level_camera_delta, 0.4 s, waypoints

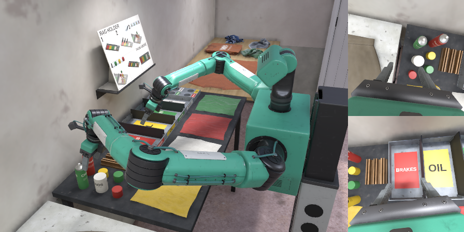R -168 758 1407, -46 88 12, 24 0 97, 80. L -346 722 997, -30 95 10, 35 1 94, 70. Base. Camera 922, -1 47 88, 100 3 0

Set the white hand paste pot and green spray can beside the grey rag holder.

R509492455500493503500 L445520564504500511500 B500500500
